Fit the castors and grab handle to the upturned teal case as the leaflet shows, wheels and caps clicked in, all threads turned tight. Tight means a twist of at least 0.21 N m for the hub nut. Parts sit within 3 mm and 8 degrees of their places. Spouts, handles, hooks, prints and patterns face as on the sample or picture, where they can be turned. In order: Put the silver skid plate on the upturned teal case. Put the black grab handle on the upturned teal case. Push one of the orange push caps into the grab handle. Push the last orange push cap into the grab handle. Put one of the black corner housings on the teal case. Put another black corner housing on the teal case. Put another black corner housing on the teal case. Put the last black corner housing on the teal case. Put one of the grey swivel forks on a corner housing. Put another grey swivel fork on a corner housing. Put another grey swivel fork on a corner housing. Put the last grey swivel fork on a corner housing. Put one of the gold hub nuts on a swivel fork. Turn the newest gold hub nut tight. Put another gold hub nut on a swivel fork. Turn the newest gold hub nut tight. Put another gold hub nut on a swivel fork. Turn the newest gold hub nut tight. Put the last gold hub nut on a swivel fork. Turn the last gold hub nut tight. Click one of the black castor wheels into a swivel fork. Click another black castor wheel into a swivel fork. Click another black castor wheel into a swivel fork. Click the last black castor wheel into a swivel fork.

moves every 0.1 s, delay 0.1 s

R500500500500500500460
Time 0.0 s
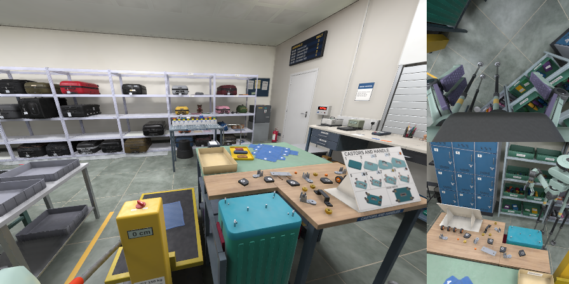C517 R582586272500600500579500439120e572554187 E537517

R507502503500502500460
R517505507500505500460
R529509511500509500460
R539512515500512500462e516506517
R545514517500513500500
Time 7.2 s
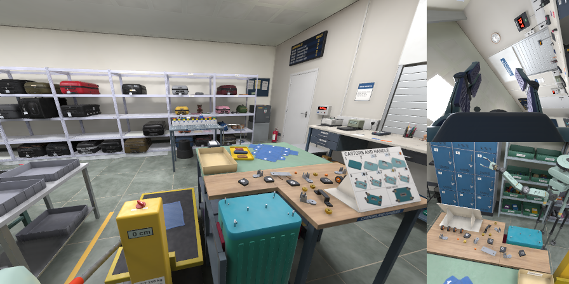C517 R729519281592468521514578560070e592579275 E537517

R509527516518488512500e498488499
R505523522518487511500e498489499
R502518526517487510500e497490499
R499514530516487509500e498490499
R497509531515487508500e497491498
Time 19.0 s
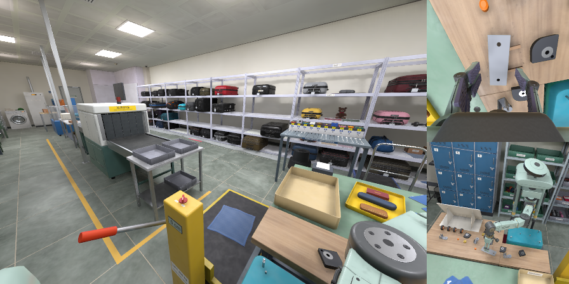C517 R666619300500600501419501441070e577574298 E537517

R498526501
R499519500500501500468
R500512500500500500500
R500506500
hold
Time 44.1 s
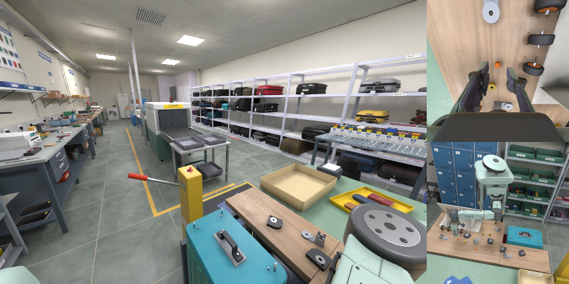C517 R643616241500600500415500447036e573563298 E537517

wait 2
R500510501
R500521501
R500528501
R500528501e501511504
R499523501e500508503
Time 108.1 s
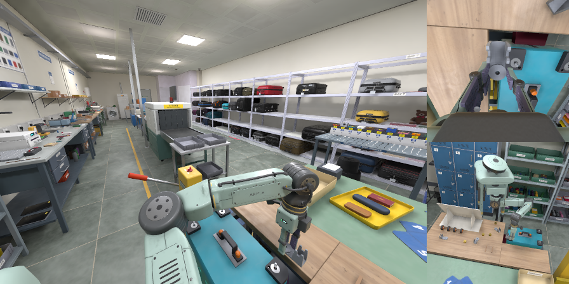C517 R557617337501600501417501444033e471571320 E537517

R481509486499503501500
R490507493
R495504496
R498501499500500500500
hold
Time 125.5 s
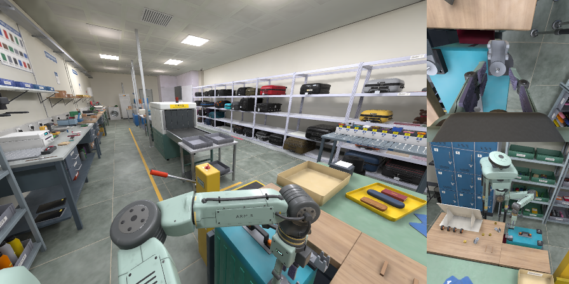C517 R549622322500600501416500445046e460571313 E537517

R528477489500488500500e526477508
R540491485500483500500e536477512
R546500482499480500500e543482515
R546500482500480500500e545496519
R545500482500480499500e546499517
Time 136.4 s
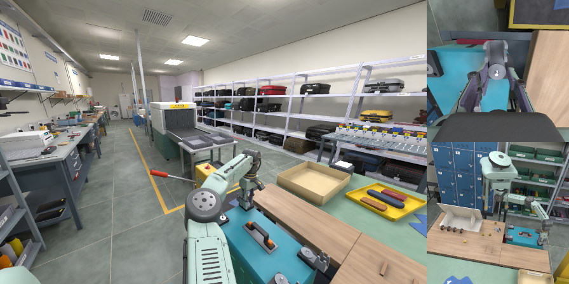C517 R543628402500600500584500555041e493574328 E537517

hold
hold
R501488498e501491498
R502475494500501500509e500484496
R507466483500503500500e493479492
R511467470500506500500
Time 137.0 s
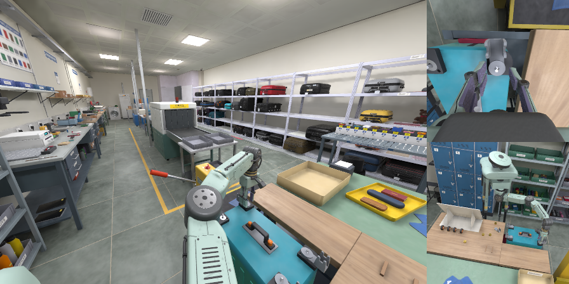C517 R543625402500600500584500555046e493571327 E537517

R516476459500508500500
R518487453500508500500
R519495449499509500500e480490490
R519499448499509500500e483491491
R520500448499509500500e488492493
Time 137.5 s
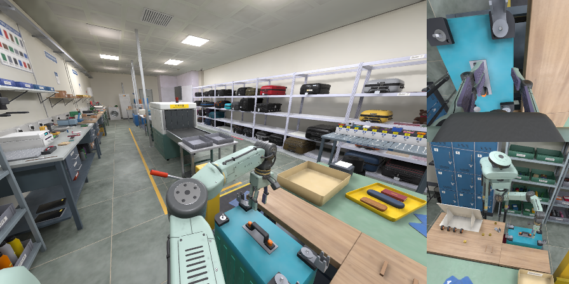C517 R551612381500600501590500543054e483563322 E537517

R520500449499509500500e490494494
R521501448499509500500e494496496
R520501449499509500500e496495496
R520500448499510500500e499497498
R520500448499509500500e503509505
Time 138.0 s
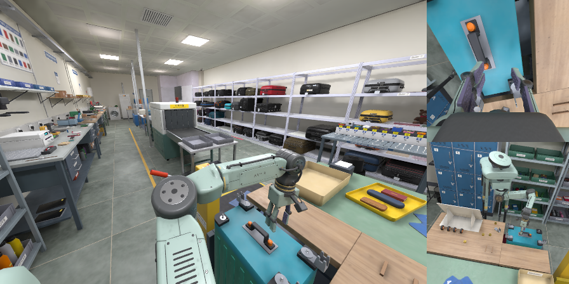C517 R561612354500600501596500528054e478559319 E537517

R520500448499509500500
R520501449499509499500
R520500449499509500500
R520501449499509500500
R521501449499510500500e519494504
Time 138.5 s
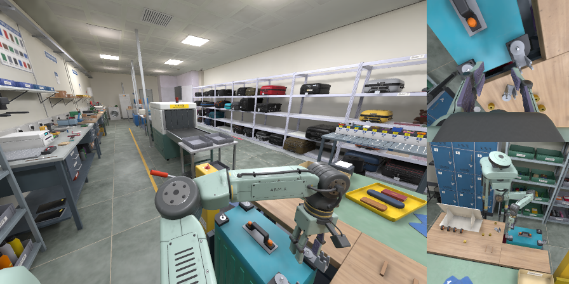C517 R570613330500600501599500513054e481561321 E537517

R520502449499510500500e521494504
R520503449499509500500e526503508
R519505452499508500500e529513512
R514508464499506500500
R510509475499505500500
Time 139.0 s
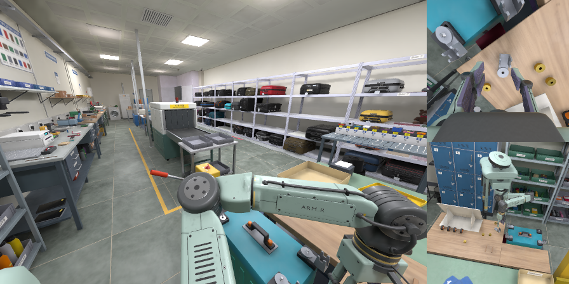C517 R581614302500600501600500496054e494561324 E537517

R505506487
R502503495
R501501499
hold
R500500500
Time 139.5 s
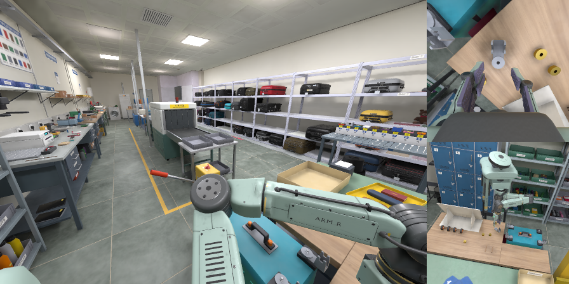C517 R584616295500600500600500491054e499562325 E537517

hold
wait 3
R500510500
R500520500
R500527500
R500527500
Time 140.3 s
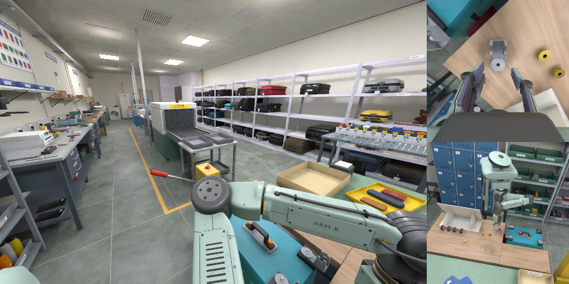C517 R584622295500600500600500491054e499564326 E537517

R500523499
R500518500500500499468
R500511500
R500505500500500500500
R500501500
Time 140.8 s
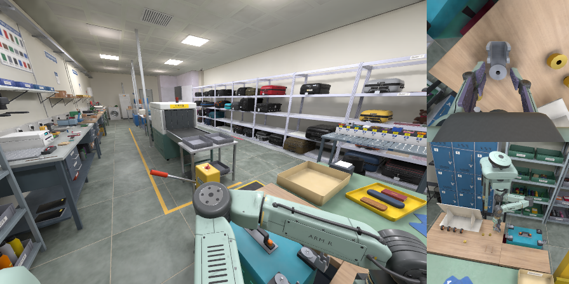C517 R584631294500600500600500491046e499569328 E537517

hold
hold
hold
hold
R498488502e496491497
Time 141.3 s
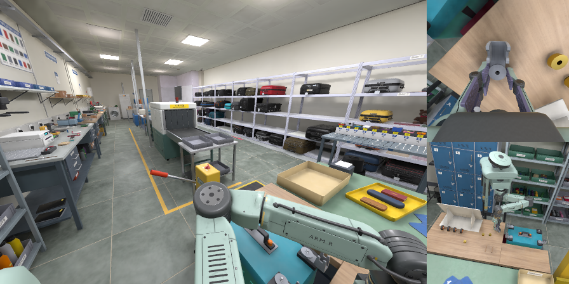C517 R584631295500600500600500491033e500569328 E537517

R495474505500499500500
R488464514500497500500
R480464524500495500500
R473471533500493500500
R468478538500491500500e460497488
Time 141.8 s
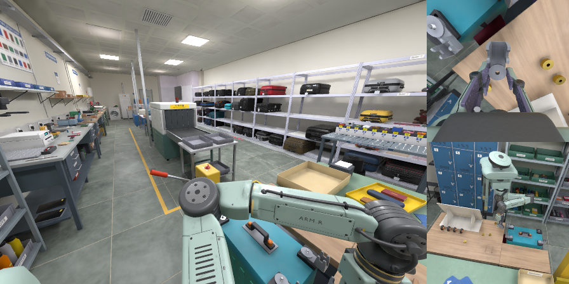C517 R578617302500600500600500496033e492565325 E537517

R466486541500491501500e461501488
R465492542500491501500e464502487
R464496543500491500500
R465499542501491500500
R465500541501491501500
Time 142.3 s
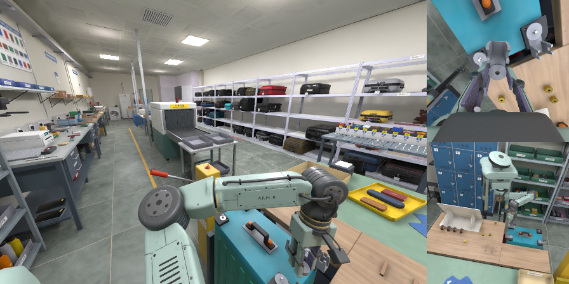C517 R560612323501600499599499512033e472566319 E537517

R465500542501491501500e477505488
R465500543501491500500e479504488
R465500542500491500500e483504490
R464500543500491501500e485504491
R465500542501491501500e489503493
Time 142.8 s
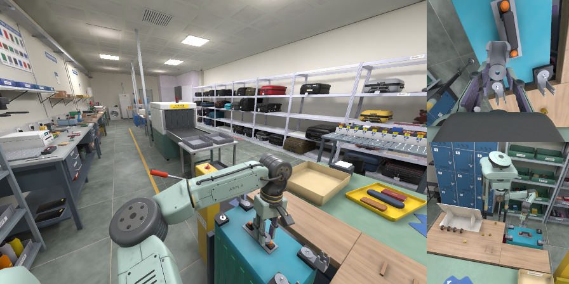C517 R542612345501600499596500528033e460570313 E537517

R465500542501491500500e491502494
R465501542501491500500
R465503542501491500500
R465504542501491501500
R466507541501491501500e501504502
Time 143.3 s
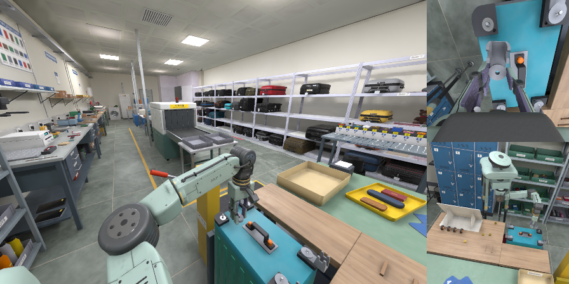C517 R524612367501600500590500543033e456572311 E537517

R468510539501491501500e503503503
R477514530501493500500e502505503
R486516518e501507503
R495511508501499500500
R498505503
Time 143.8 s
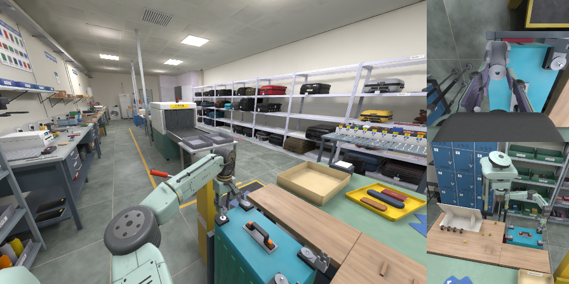C517 R511619382500600500585500553033e457575312 E537517

hold
hold
R501500500
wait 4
R501504501500499500500
R501508501500498500500
R501510500500498499500
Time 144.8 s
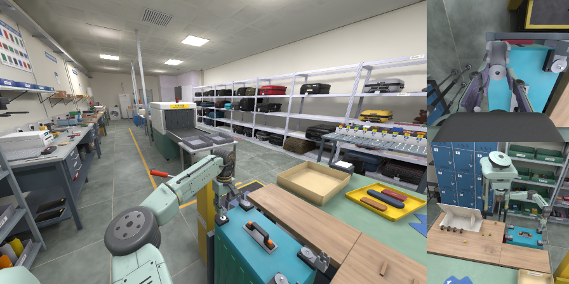C517 R511620383500600500585500553033e457576312 E537517

R500508499501499498500
R499507499502500497500
R498506499502500497500
R498507500
R500506500
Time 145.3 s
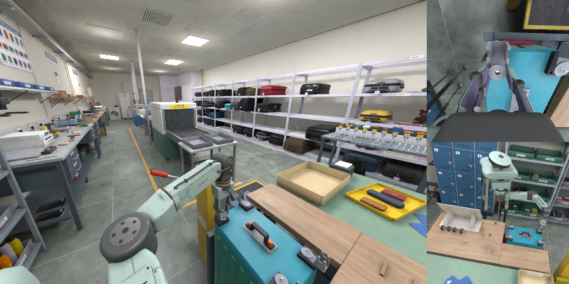C517 R511624382504600502584496555033e454580311 E537517

R501506500499500502500
R502504501498500504500
R502504501498500504500
R501505501
R500504500
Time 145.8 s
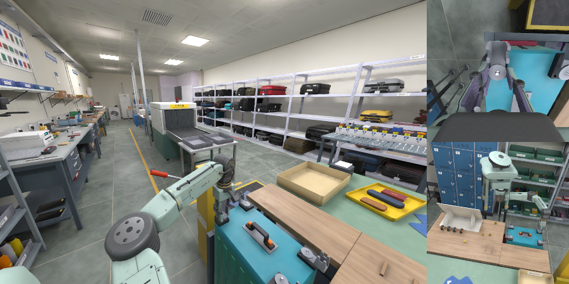C517 R511627383500600500583500555033e456580313 E537517

R500502500
hold
hold
R500500500
R500500500500500500512
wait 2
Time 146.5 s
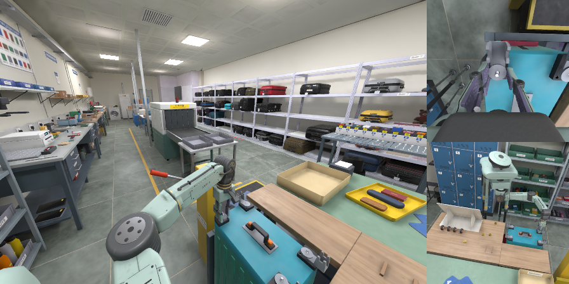C517 R511628383500600500584500555033e456581313 E537517

hold
hold
hold
R502488497500501500500e501491499
R505476492e501484498
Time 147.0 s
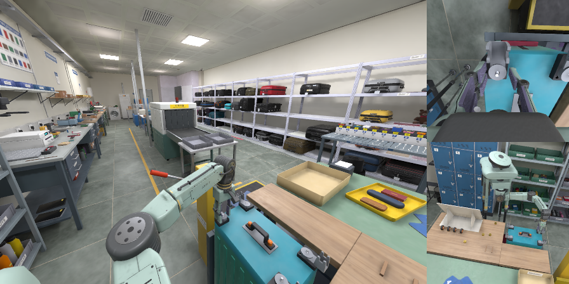C517 R511628383500600500584500555045e456581313 E537517

R512469480500503500500e498483495
R518471468500505500500e495486493
R524478459500507500500e493488491
R526484455500507500500e494483490
R528491453499507500500e496477489
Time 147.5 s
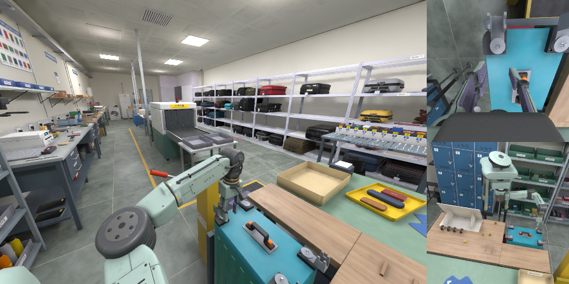C517 R518615371500600501587500549045e454573310 E537517

R528495453499507500500e497482491
R528498452499507500500e499490495
R528500452499508499500e500495498
R528500452499508499500
R528500453499507499500
